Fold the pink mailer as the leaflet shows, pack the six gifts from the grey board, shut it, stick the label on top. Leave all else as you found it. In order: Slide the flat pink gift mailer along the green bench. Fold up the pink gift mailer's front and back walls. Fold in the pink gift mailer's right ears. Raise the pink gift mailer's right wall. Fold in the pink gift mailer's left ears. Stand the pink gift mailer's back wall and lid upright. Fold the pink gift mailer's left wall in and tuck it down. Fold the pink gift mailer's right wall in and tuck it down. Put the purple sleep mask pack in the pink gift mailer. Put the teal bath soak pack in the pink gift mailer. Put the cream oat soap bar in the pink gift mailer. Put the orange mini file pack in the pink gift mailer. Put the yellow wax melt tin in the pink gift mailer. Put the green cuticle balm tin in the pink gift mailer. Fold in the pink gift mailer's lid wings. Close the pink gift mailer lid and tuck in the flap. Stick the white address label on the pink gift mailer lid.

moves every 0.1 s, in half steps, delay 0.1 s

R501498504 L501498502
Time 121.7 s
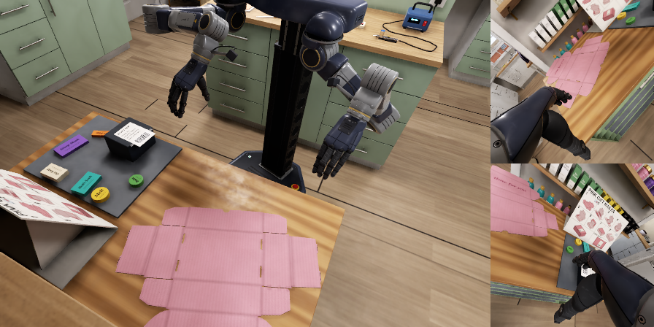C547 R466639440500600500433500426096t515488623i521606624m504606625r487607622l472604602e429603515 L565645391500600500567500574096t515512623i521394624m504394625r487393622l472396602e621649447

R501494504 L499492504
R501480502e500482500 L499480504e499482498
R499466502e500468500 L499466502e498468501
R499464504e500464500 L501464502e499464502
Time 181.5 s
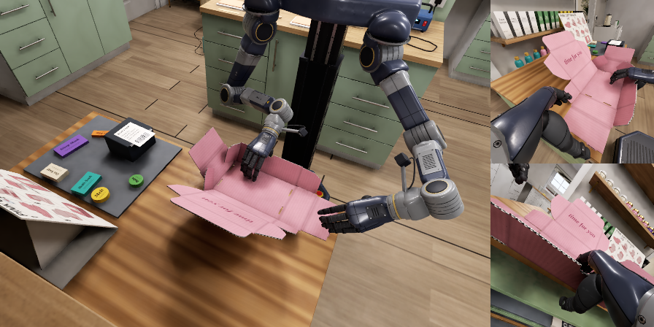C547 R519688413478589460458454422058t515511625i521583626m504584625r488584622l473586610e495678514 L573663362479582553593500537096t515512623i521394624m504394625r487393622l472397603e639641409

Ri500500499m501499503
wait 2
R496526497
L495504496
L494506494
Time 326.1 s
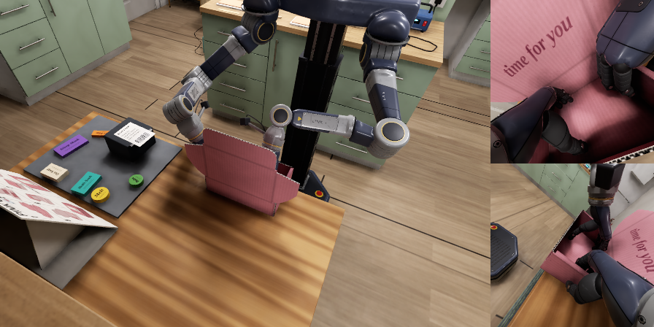C547 R485681412500600500591500459004t516542621i521561624m504561623r488563620l473569609e462651492 L517683397495600500536502593088t514503624i521403625m503397625r487403621l473404606e606634401

R498490501i497477490m500491496l500498500 Lt501499500m503501502
Rt502533481m500490496r500498500l500498500 Lm503502502
R499492503 Lm502503502
Ri493477489r500497500l500498500 Lm502504502
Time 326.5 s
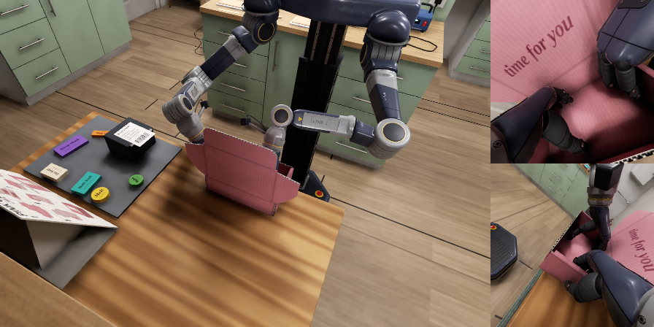C547 R485680412500600500591500459003t518542622i527560625m504561623r488562620l473567609e462651493 L517683396495600500536502593088t515504624i521403625m505398625r487403621l473404606e606633401

Lt500497500m502505502
hold
Rt504534480i498475489m501489495r501496499l500498500 Lm502507502
Lm502508503
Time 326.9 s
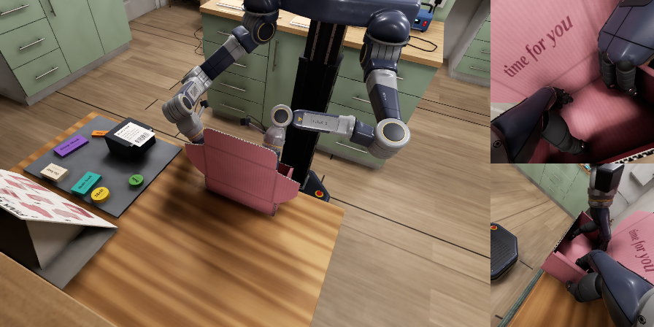C547 R485680412500600500591500459003t515543622i521561625m503561624r487561621l473565609e462650493 L517683396495600500536502593088t516504624i521403625m504398625r487403621l473404606e606633401

Lt499496501m501509503
Rr500495499l500498500 Lm501509503
Lm501510503
Lm501511502
Rt503534480m501488494r500494498l500498500 L505518509
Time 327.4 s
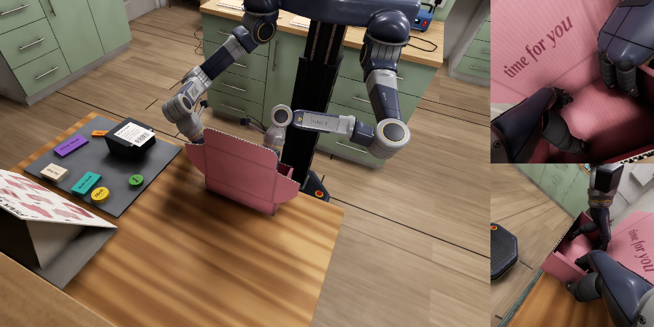C547 R485680412500600500591500459003t516542623i523560625m504561624r488561621l473562609e461650493 L517683396495600500537502593087t515503624i521403625m504399625r487403621l473404606e606633401

L509508509510504497500t499496500m502512502
L511484508506508499500m501513502
L513452507504508500500m500513501e517476490
R501498502 L511416503503506501500t500502500m499502500e510458485
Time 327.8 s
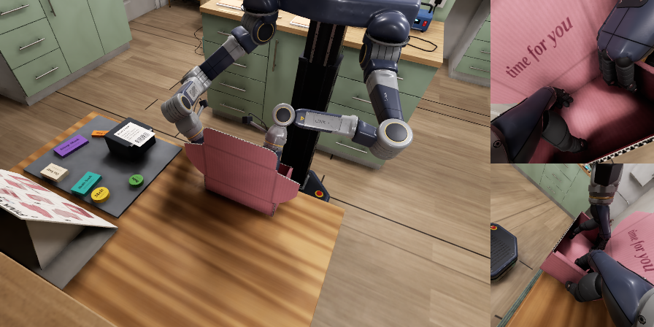C547 R485679412500600500591500459003t516542623i523560625m504560623r487560621l473561609e461650493 L518680397496600502540500592078t515500625i521403625m506410627r487403621l473404606e607633400

R501500497t503534480r501495498l500498500 L505396509500506500500m499494499e498452485
R498500485 L487408521502508499500t501503500m499492499e472454490
R494500473 L461436537504512495500m499494499e450462496
R493500467 L439466555504520491500e423470506
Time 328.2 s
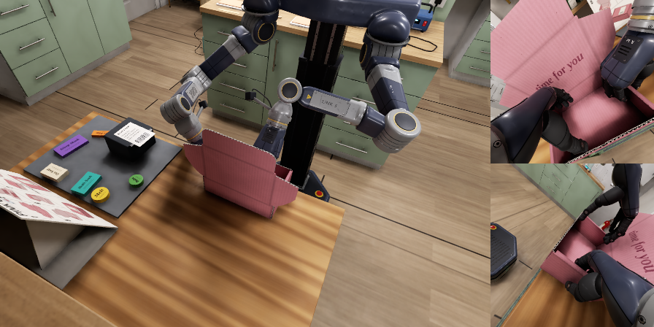C547 R484679410500600500591500459003t516542623i523560625m504560623r488560621l473559609e461649491 L516661400496600503545499589083t515502624i521403625m504405626r487403621l473404606e606623398

R492500465l501498499 L421490569504526491500e408480516
R492500465 L421502569505524493500e416488521
R493500467 L437502556503518494500
R496500472t502534481 L461502537503512496500i501500500
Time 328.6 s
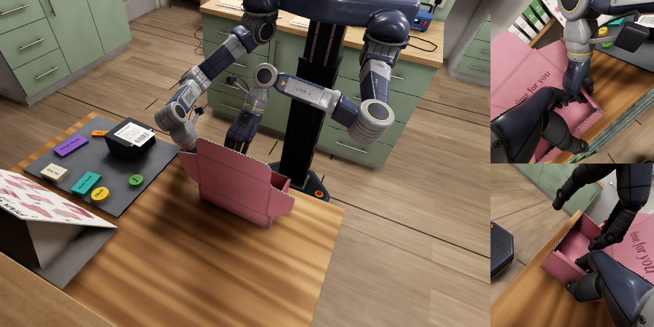C547 R482680402500600500591500459003t516542623i523560625m504560623r488559621l473559609e462645484 L500659413504600506559492580084t515503624i520405625m504404626r487403621l473404606e588618400

R498500480 L486502517502506499500
R500498488 L499500503
Rl501500500
hold
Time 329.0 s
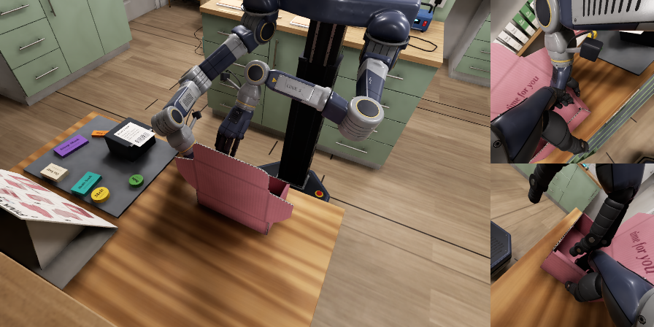C547 R481680398500600500591500459003t516541623i523560625m504559623r488559621l473559609e463643480 L496659417506600507562491578084t515503624i521404625m504404626r487403621l473404606e582618403

hold
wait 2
Rt502533481m501488493r501495498l499500500
L505500502
hold
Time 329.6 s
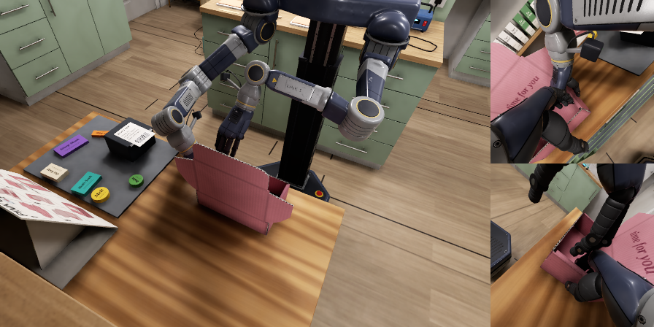C547 R481680398500600500591500459003t517541623i523560625m505559623r488559620l473559609e463643480 L497659417506600507562491578084t515503624i521404625m504404626r487403621l473404606e582618402

hold
L503500501500502500500
Rt500527487i497481492m499491495r500496498 L502506499500504500500
Rt498519492i497485494m499492496r500497499 L503514496500504500500
Rt498515494i498488496m500494497r500498499 L504522495498504501500
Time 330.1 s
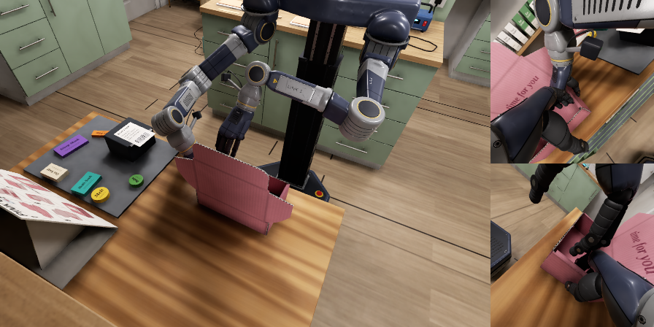C547 R481680398500600500591500459003t516541623i523560625m505559623r488559620l473559609e463643480 L497660416506600507563491577084t515503624i521404625m504404626r487403621l473404606e583618402

Rt499513495i499490496r500499499 L506524494498504501500
Rt500511496i499492497m501496498 L505522497500504500500
R503498501t500510497i499491497m500497499 L503520501
Rt500509497i499492497m500498499r500501500 L503522501
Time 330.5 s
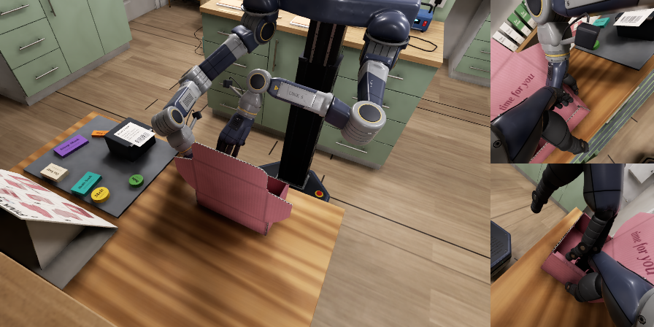C547 R481680398500600500591500459005t515540624i521560625m505559623r488559620l473559609e463643480 L497664415506600506566492575084t515503624i521404625m504404626r487403621l473404606e585621402

Ri500493498l500501500 L504524503m500499499
Rt501509497m500498499 L504524500
Rt501508497i500494498m500499499r500502501
Li502501501
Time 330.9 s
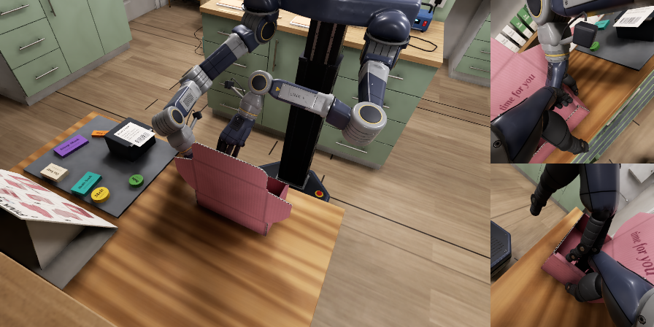C547 R481680398500600500591500459005t514539624i521560625m505560623r488560620l473560609e463643480 L497665415503600504566495575084t515503624i520403625m504404625r487403621l473404606e585622402

L504522500
Ri500493498m500498500l500501500 Lm501498500
hold
Li502500500
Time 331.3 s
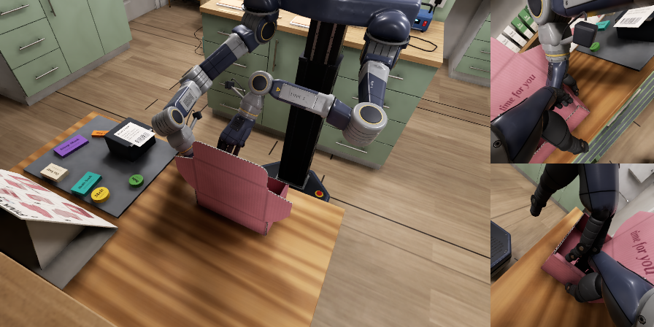C547 R481680398500600500591500459006t515539624i520560625m505560623r488561621l473560609e463643480 L497665415502600504566496575084t515503624i520404626m504405625r487403621l473404606e586622402

Rt502509498 Lm500498500
L503520501
L503510501507500492500
L503496501e493486499
L507474496
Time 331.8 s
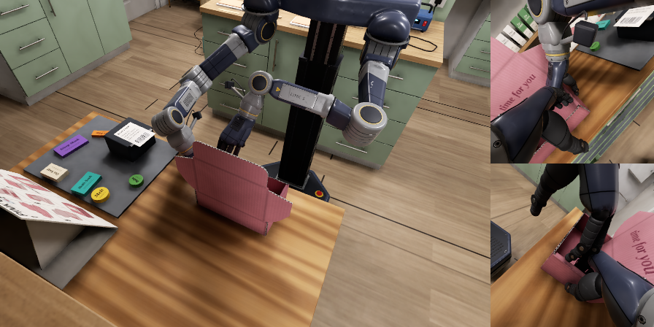C547 R481680398500600500591500459005t515539625i521559625m504560623r488561621l473561609e463642479 L497665415503600504566494575084t515503624i521404625m505404625r487403621l473404606e586622402

L517454486m499498500
L544456469500496500500i499500500
L572470449498494501500
L591484433498494501500m500501500e595500477
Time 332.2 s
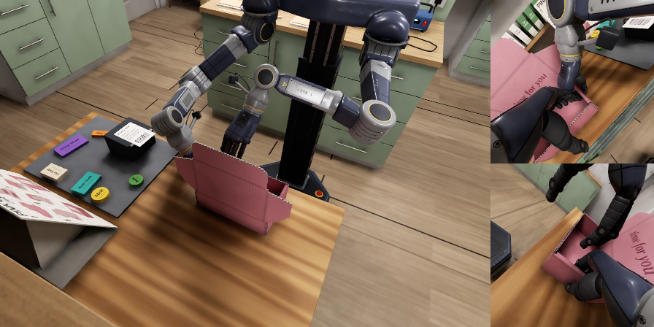C547 R481680398500600500591500459005t515539624i521560625m504560624r488561621l473561609e463643480 L503657410505600505565493576085t515503624i522404625m504402625r487403621l473404606e589618400

L599494427497492504500e608504484
L600500424497492504500e615512493
L597506423498494501500m500501500e609514503
L588512428497496499500e595516511
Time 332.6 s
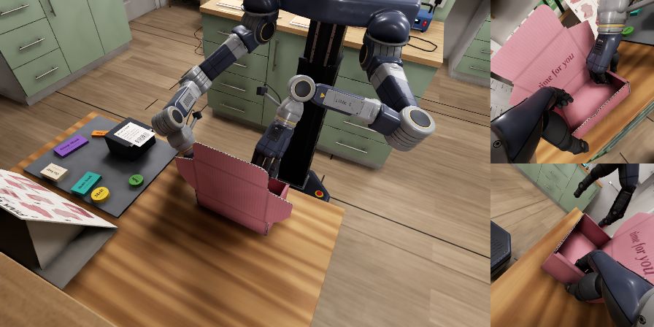C547 R481680398500600500591500459005t515539624i521560625m504560624r488561621l473561609e463643480 L525656393502600504560496580085t515503624i521404625m504403625r487403621l473404606e613620397

L575518438498496501500e578518516
L550528458
L525534479
L508532493
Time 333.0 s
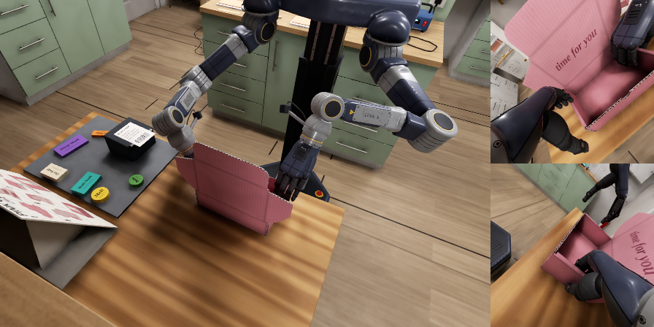C547 R481680398500600500591500459005t515539624i521560625m504560624r488561621l473561609e463643480 L539662381502600503559496581084t515503624i521404625m504403625r487403621l472404606e631624400

L503528501
L501522502
L502520503
L501520502
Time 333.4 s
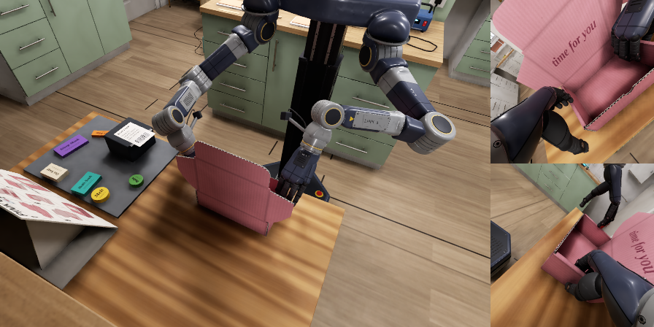C547 R481680398500600500591500459005t515539624i521560626m504560624r488561621l473561609e463643480 L539666381501600502559498581084t515503624i521404625m504404625r487403621l472404606e633627401

L503520501
hold
hold
hold
Rt500504499i500496499m500499500 L503506501t500492500i500509500m500508500r500509500l500508503
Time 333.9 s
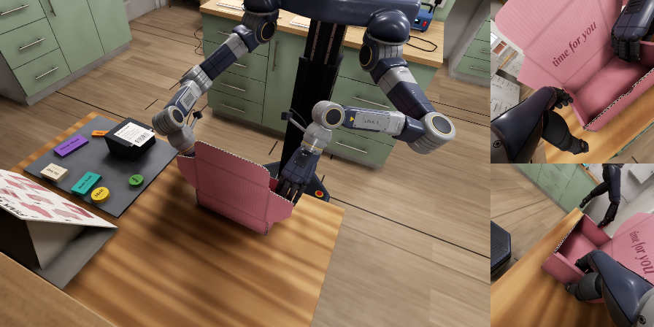C547 R482680398500600500591500459005t515539624i521560626m504560624r488561621l473561609e463643480 L539666381499600500559500581084t515503624i521404625m504404625r487403621l473404606e633628402

Rt499500500i500500501m500499500 L505492502t500488500i500512500m500512500r500513500l500510503
Rt500499500i500501500m500502500r500502500l500502500 L517468502503504496500t500489500i500513500m500511500l500505502e511474496
Rt500497500i500503500m500503500r500503500l500503500 L534444504498512501500t500497500i500502500m500501500l500502500
R501496506500504500500t500496500i500504499m500504500r500505500l500505500 L566436500493524508500t500492500i500503500m500502500
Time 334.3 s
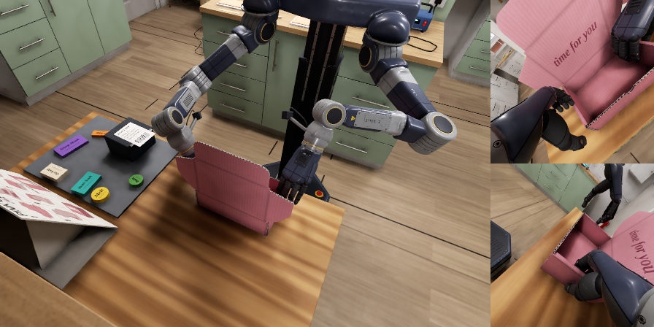C547 R481680397500600500591500459008t515538625i521561626m504561624r488562621l473561609e463643480 L540663380501600501560498580063t515493625i521415625m504414625r487415621l473414610e634626401

R503494505500506500500t500489499i500508499m500508500r500508500l500508500 L595446493489536513500t500498500i500502500l500499499
R504492503500506500500t500482500i500514500m500516501r500513501l500513501 L616462486489542513500m500502500l499500499e624520584
R501492502500506500500t500476500i500520500m500522501r500519501l499521501 L624476484491542512500m500501500e612524598
R499494503500506500500t500477500i500520500m500521501r500517501l500519500 L627484482494538510500
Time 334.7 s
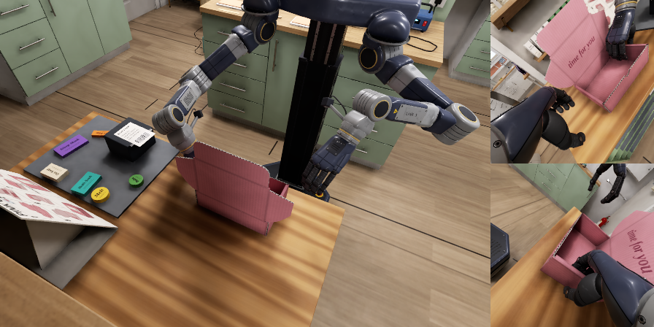C547 R481679398500600500590500456028t515527624i521570625m504571624r488571621l473571609e463643481 L559652379493600495577509563057t515489625i521417625m504416625r487416621l473413609e657627414

R497490504500506500500i500512500r500514500l501510499 L626490480496534509500
R498472505500506500500m500504500r500505499l500504499 L626492480498534508500
R499450507m500499500l500503499e486480503 L626492480498536508500
R502428512500504500500e480472502 L628494479498536508500
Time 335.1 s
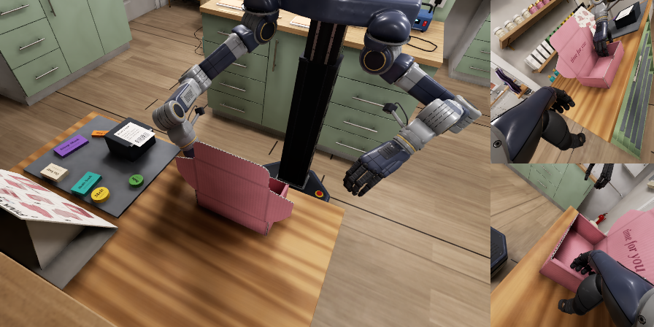C547 R481676398500600500588500452070t515505624i521589626m504591625r488590622l473589609e462643482 L587649374484598494590518539058t515490625i521417625m504416625r487416621l472414609e672634434

R504416523500510500500e480476509 L626494480498534505500
R506422547500528500500 L618494482498532505500
R506434572500548500500 L604494486498528505500
R507446592500562500500 L571494492499520503500e501478486
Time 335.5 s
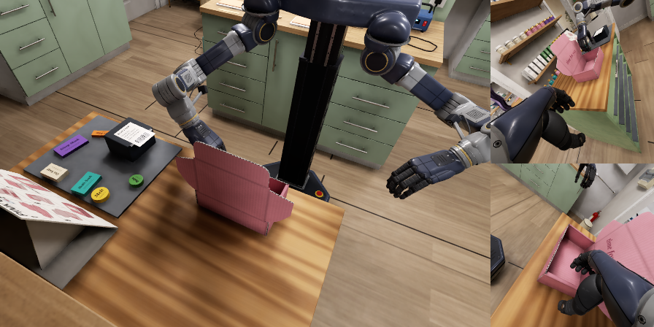C547 R482659404499600500582500442070t515504624i521589626m504589625r488589621l473592608e457639486 L614648370476597496596524515058t515490625i521417625m504416625r487416621l472414609e674635439

R509456598500568500500 L537496498500512500500e501478486
R509470582501558497500 L513500499502506499500
R508482555501540497500
R504492528502520499500
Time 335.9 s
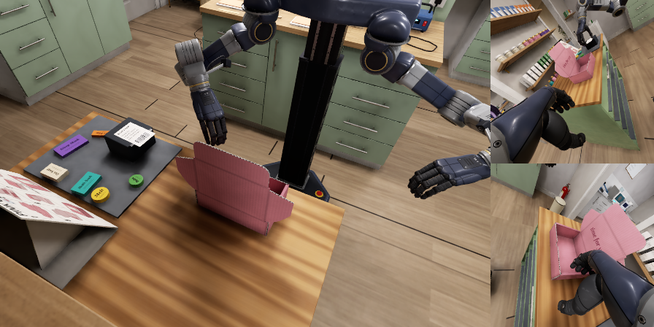C547 R484649423500600499547499412070t515504624i521589626m504589625r488589621l473592608e455645504 L625647368473596498596527505058t515490625i521417625m504416625r487416621l472414609e674632437

hold
hold
hold
hold
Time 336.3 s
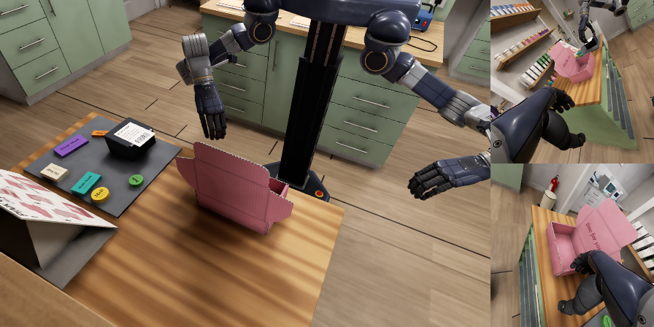C547 R484648426500600500539500408070t515504624i521589626m504589625r488589621l473592608e455646506 L625647368474596499596526505058t515490625i521417625m504416625r487416621l472414609e674631437

hold
R497498504
L497498504
R497500504
hold
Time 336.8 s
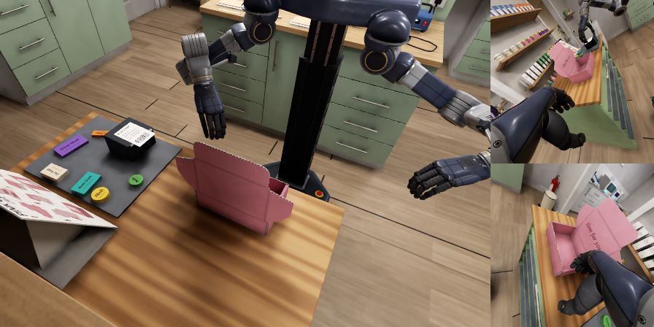C547 R484648426500600500539500408070t515504624i521589626m504589625r488589621l473592608e455646506 L625647368474597499596526505058t515490625i521417625m504416625r487416621l472414609e674631437

hold
hold
B501497500
B505489500
B511477500
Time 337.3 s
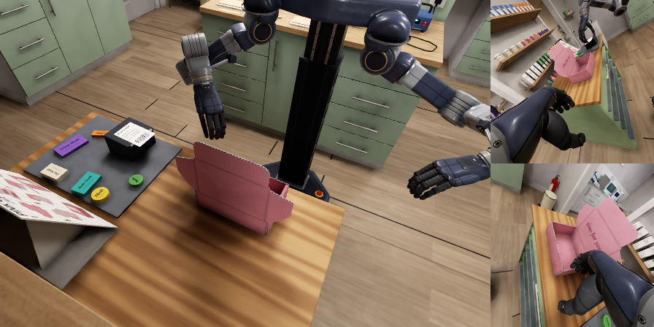C547 R484648426500600500539500408070t515504624i521589626m504589625r488589621l473592608e454646506 L624647368474596499596526505058t515490625i521417625m504416625r487416621l472414609e674631437

B517465500
B521455501
B523449501
B525446500
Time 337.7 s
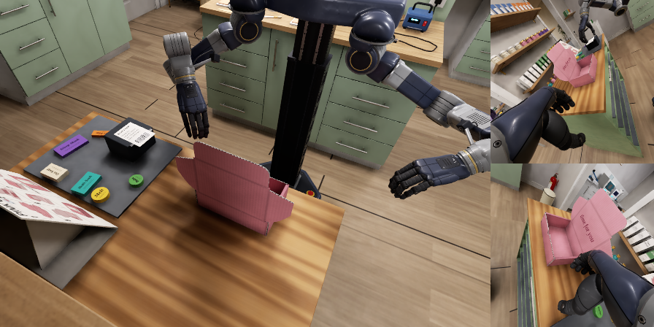C547 R468648426500600500539500408070t515504624i521589626m504589625r488589621l473592608e439646507 L609647368474596499596526505058t515490625i521417625m504416625r487416621l472414609e658631437

B526445500
B525447501
B522452501
B519459500
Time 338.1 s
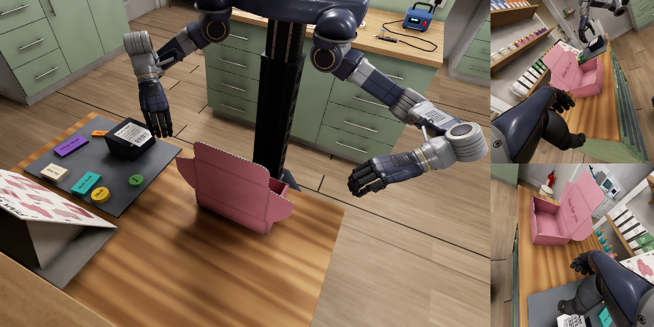C547 R441648426500600500539500408070t515504624i521589626m504589625r488589621l473592608e412646506 L582647369474597499596526505058t515490625i521417625m504416625r487416621l472414609e632631438

B514469500
B509480500
hold
hold
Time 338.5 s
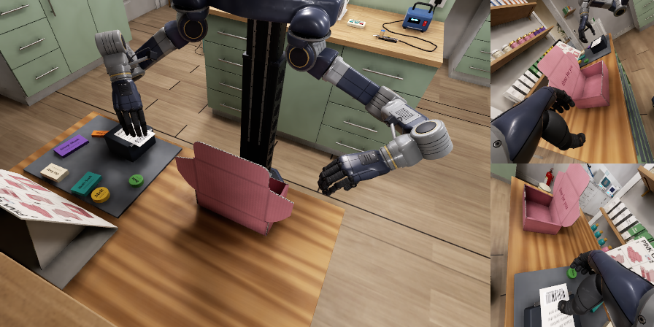C547 R424649427501600500539500408070t515504624i521589626m504589625r488589621l473592608e396646507 L565646369474597499597526505058t515490625i521417625m504416625r487416621l472414609e616631438

hold
hold
hold
hold
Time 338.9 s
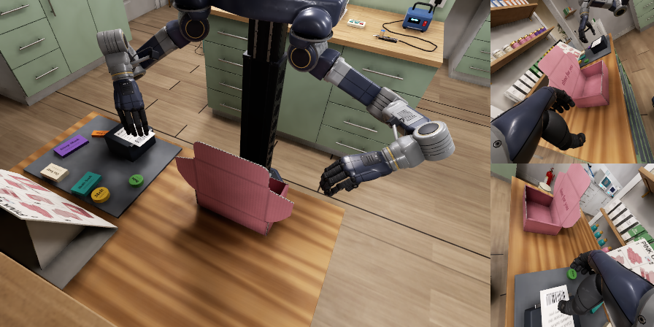C547 R426648427500600500539500408070t515504624i521589626m504589625r488589621l473592608e396646507 L567647369473596499596527505058t515490625i521417625m504416625r487416621l472414609e616631438

hold
hold
hold
R493516504500498500500t500498500i500502500m500502500r500502500l500501500
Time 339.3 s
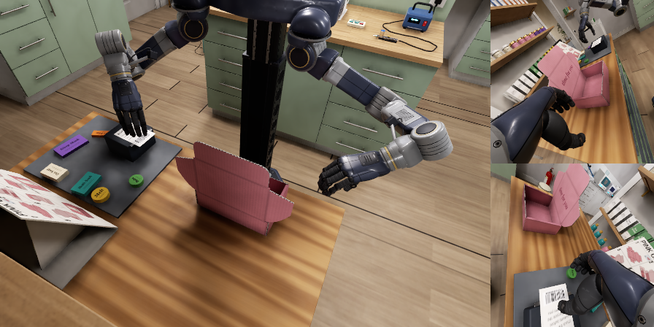C547 R425648427500600500539500408070t515504624i521589626m504589625r488589621l473592608e396646507 L566647369474597499596526505058t515490625i521417625m504416625r487416621l472414609e616631438

R480536504500496500500
R452544508500490500500t500499500
R425540514500482500500
R404524516500478500500
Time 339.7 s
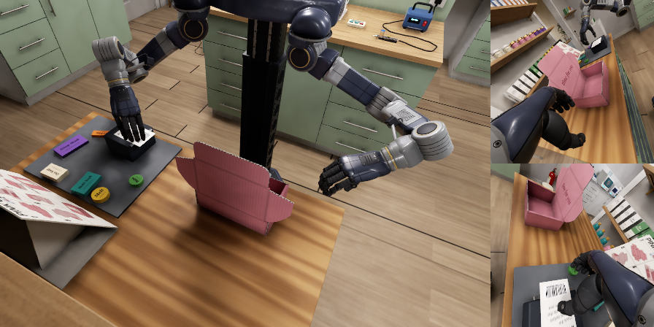C547 R420655427500600500543500410073t515503624i521591626m504591625r488591621l473591608e398650510 L566647369474596499596526505058t515490625i521417625m504416625r487416621l472414609e616631438

R389510518500476500500
R383502519498474501500e474460503
R384498518498472501500e470452496
R384498518500472500500e470444482
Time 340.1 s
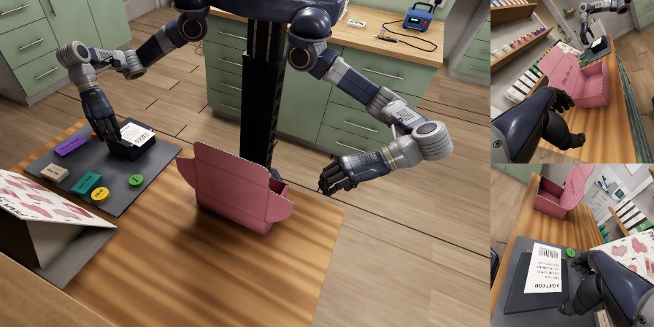C547 R397658431500600500559500419073t515503624i521591626m504591625r488591621l473591608e395646513 L566647369474596499596526505058t515490625i521417625m504416625r487416621l472414609e616631438

R386500517500474500500
R393502518499476503500
R400506516499476503500
R415522515501480502500
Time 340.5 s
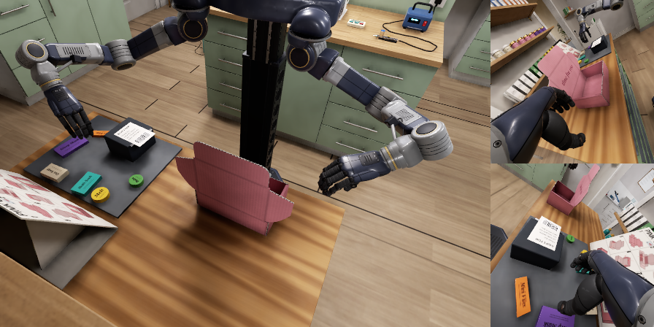C547 R372659434501600500574499432073t515503624i521591626m504591625r488591621l473591608e389633508 L566647369474597499596526505058t515490625i521417625m504416625r487416621l472414609e616631438

R432540513501484502500
R456546508501490502500
R480540504
R493526504
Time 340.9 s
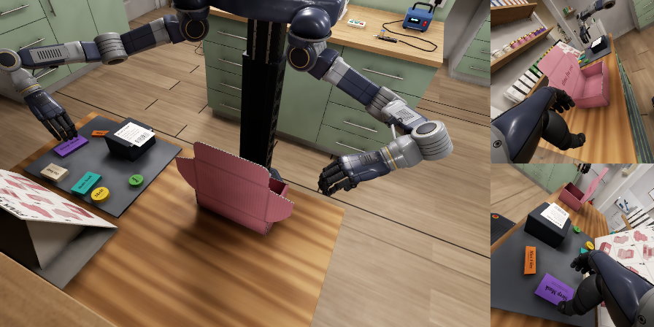C547 R356666436501600500581499442073t515503624i521591626m504591625r488591621l473591608e388624498 L566647369474597499596526505058t515490625i521417625m504416625r487416621l472414609e616631438

hold
hold
hold
hold
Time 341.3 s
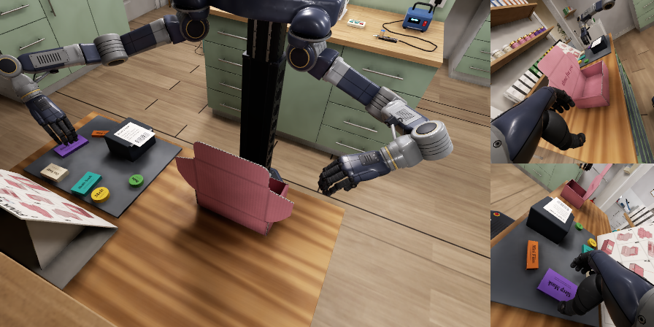C547 R355669436500600500582500442073t515503624i521591626m504591625r488591621l473591608e389624497 L566647369474597499596526505058t515490625i521417625m504416625r487416621l472414609e616631438

hold
hold
R503498501
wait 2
R501514502
R501530502
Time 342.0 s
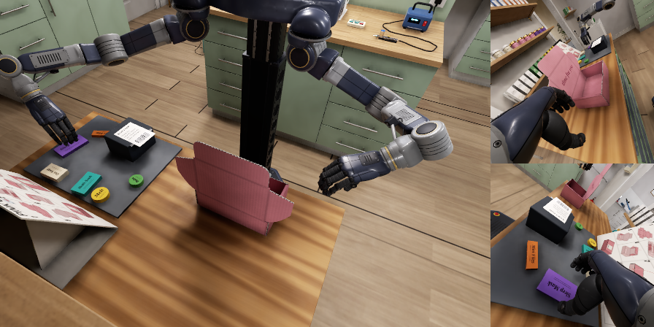C547 R356669436500600500582500442073t515503624i521591626m504591625r488591621l473591608e389624497 L566647369474597499596526505058t515490625i521417625m504416625r487416621l472414609e616631438

R502544499
R502550499
R501542502
R499524503
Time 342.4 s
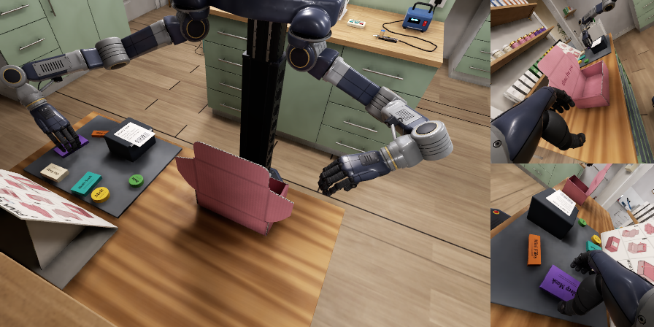C547 R356678435500600500582500442073t515503624i521591626m504591625r488591621l473591608e390627495 L566647369474597499596526505058t515490625i521417625m504416625r487416621l472414609e616631438

R501510502
hold
hold
Rt500504500i500498500m500496500r500495500l500495501
